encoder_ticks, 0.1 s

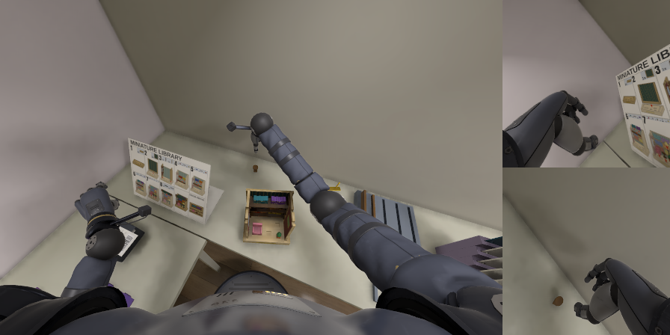R joints 46 -1 -37 73 4 -81 37, 662 -20 193, 0 0 -100, 100 -3 0, 27, tips 15 18 124, 15 76 125, 6 43 74, -10 40 66, -21 39 60. L joints -34 24 16 129 -42 -46 70, 400 478 220, 54 45 -71, -54 -45 -71, 28, tips 14 -18 124, 15 -76 126, 6 -44 74, -10 -40 66, -21 -39 60. Torso joints 798. Base. Head 0 52. Camera 126 1 722, 61 0 -79, 0 -100 0
2566,2037,1630,2874,2089,1130,2473,27,15,18,124,15,76,125,6,43,74,-10,40,66,-21,39,60,1661,2316,2232,3521,1572,1526,2850,28,14,-18,124,15,-76,126,6,-44,74,-10,-40,66,-21,-39,60,798,0,0,2048,2050,2641

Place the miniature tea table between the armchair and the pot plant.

2535,2035,1620,2829,2070,1200,2486,27,16,17,124,15,76,125,6,43,74,-10,40,66,-21,39,60,1661,2316,2233,3521,1572,1526,2850,27,14,-18,124,15,-76,126,6,-44,73,-10,-40,66,-21,-39,60,798,0,0,2048,2050,2641
